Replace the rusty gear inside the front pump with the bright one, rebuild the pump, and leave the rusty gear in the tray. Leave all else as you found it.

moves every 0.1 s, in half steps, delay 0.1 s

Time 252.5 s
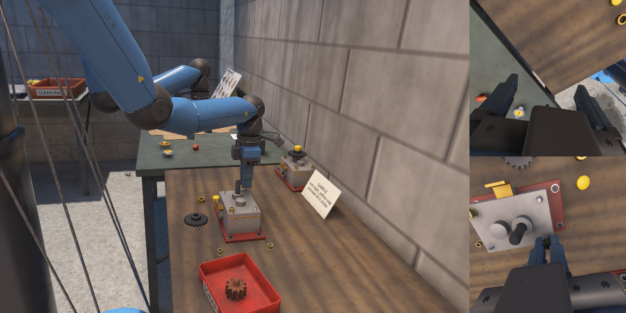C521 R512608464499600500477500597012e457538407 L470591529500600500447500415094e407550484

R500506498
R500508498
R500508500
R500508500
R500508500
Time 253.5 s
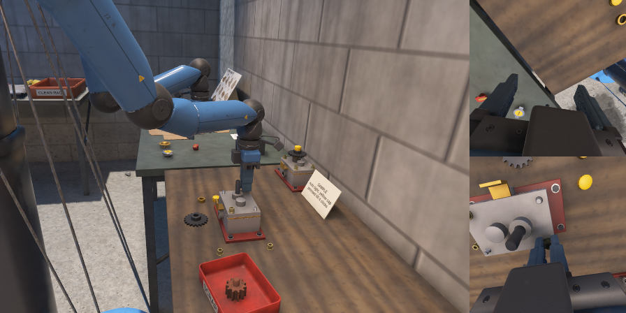C521 R512611464500600500482499598012e457537407 L470591529500600500447500415094e407550484

R500504498498614500500
R500504498498616500500
R500504498500616500500
R500504498500616500500
R500504498500616500500
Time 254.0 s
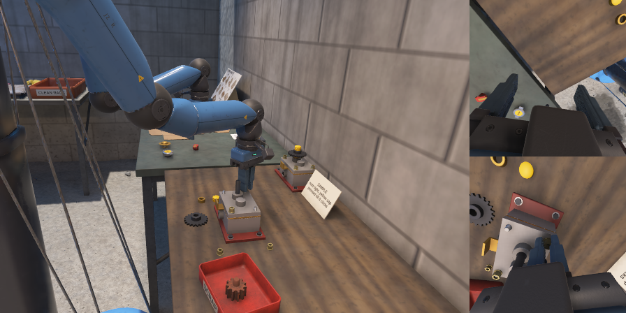C521 R512611464500600500577500563012e457537407 L470591529500600500447500415094e407550484

R500504498500616500500
R500504500500616500500
R500504500500618500500
R500504498500616502500
R500504498500616502500
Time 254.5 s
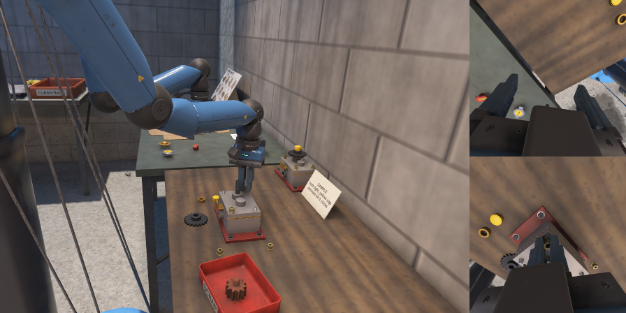C521 R512611464500600500592500460012e457537407 L470591529500600500447500415094e407550484

R500504498500616500500
R500504498500616500500
R500504498500616500500
R500504498500618500500
R500504498500618500500
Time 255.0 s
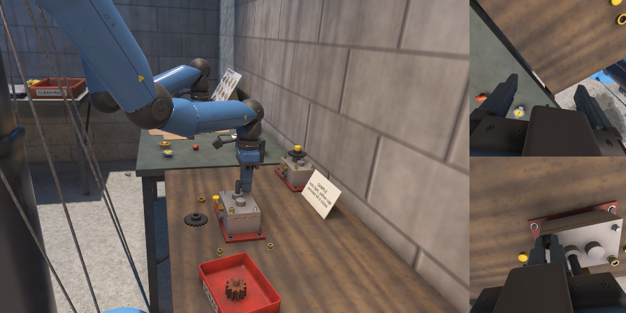C521 R512611464500600500508500400012e457537407 L470591529500600500447500415094e407550484

R500504498500616500500
R500504498500616500500
R500504498500616500500
R500504498500616500500
R500504498500618500500
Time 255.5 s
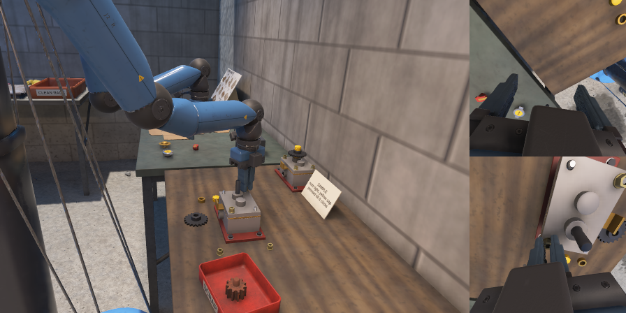C521 R512611464500600500415500447012e457537407 L470591529500600500447500415094e407550484

R500504498500616500500
R500504498500608500510
R500502498500568500509
R500502498500526500500
hold
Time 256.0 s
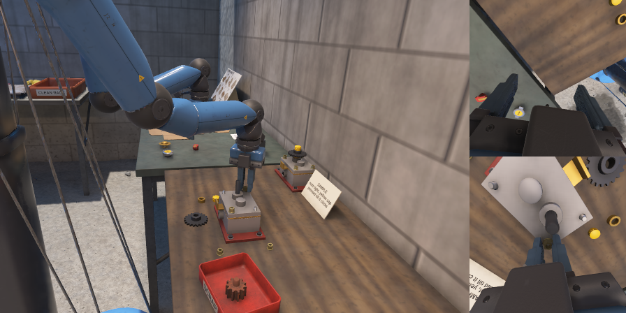C521 R512611464500600500404500528022e457537408 L470591529500600500447500415094e407550484

R500500500
hold
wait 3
R500500500500452500500
R500498500500402500500
R498498500500386500500
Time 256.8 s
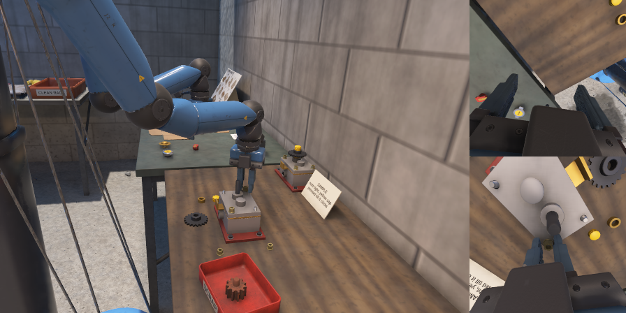C521 R512611464500600500401500515021e457537407 L470591529500600500447500415094e407550484

R498498500500386500500
R500498500500386500500
R500498500500384500500
R500498500500384500500
R500500500500386500500
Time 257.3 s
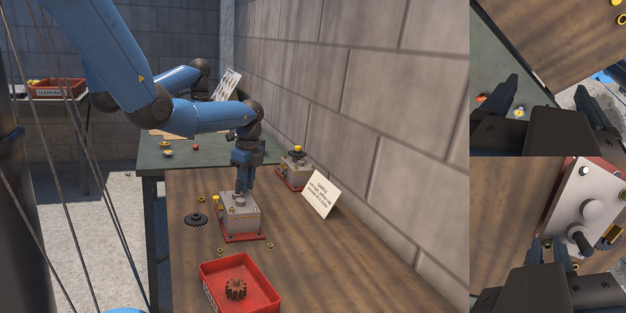C521 R511611464500600500441500420021e457538407 L470591529500600500447500415094e407550484

R500500500500386500500
R500498500500384500500
R500498500500384500500
R498500500500386500500
R498500500500386500500
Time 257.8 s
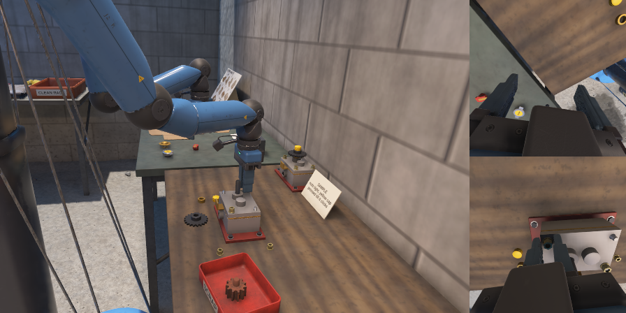C521 R512611464500600500544500410021e457538407 L470591529500600500447500415094e407550484

R500500500500384500500
R500500500500384500500
R500500500500386500500
R500498500500386500500
R500498500500384498500
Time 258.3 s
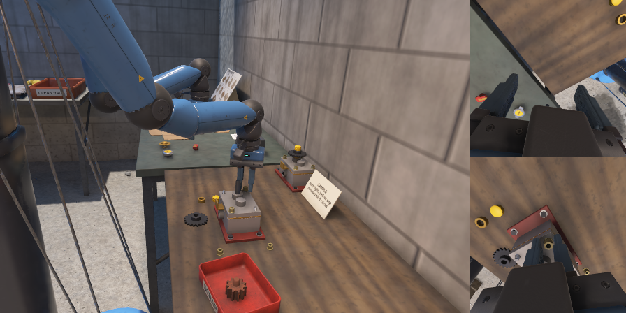C521 R511611464500600500600500497021e457538407 L470591529500600500447500415094e407550484

R500500500500386498500
R500500500500386500500
R500500500500384500500
R500500500500384500500
R500500500500386500500
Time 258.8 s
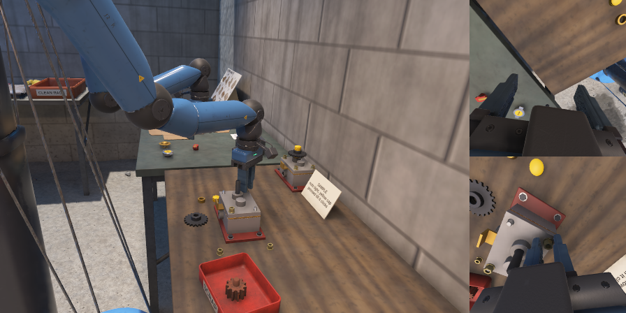C521 R512611464500600500548500588021e457538407 L470591529500600500447500415094e407550484

R500498500500394500479
R498498500500434500500
R498500500500476498500
hold
R500500500
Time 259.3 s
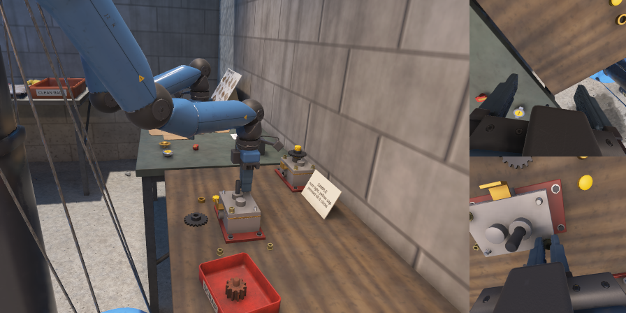C521 R511611464500600500477500597012e457538407 L470591529500600500447500415094e407550484

hold
hold
hold
R500500500500548500500
R500500500500598500500
R500500500500614500500
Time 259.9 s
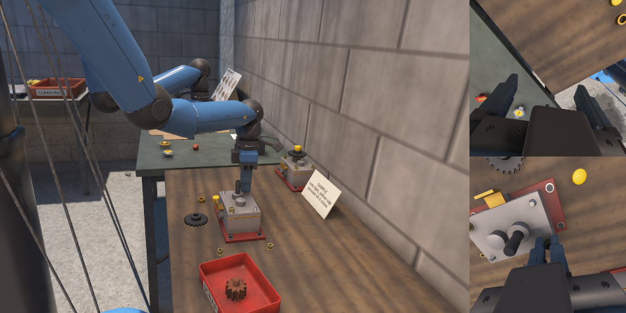C521 R511611464500600500502500600012e456538407 L470591529500600500447500415094e407550484

R500500500500614500500
R500500498500614500500
R500500498500614500500
R500500498500616500500
R499500498500616500500
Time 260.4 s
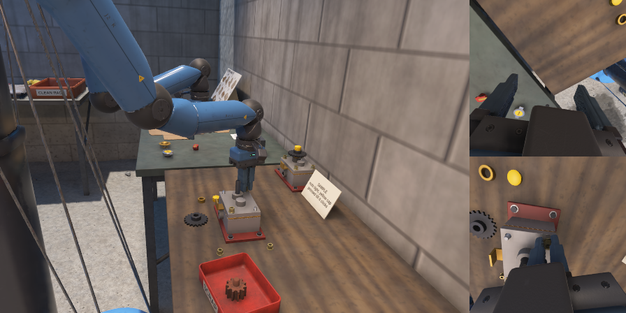C521 R511611464500600500589500545012e457538407 L470591529500600500447500415094e407550484

R499500498500616500500
R499500498500614500500
R499500498500614500500
R499500498500616500500
R499500498500616500500
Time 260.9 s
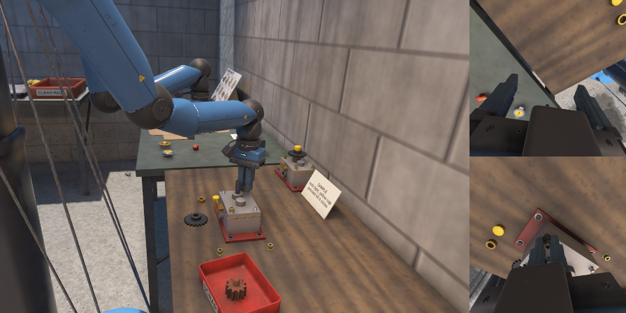C521 R512611464500600500581500441012e457537408 L470591529500600500447500415094e407550484

R499500498500614500500
R497500497500614500500
R496500499500616500500
R496500499500616500500
R496500499500614500500
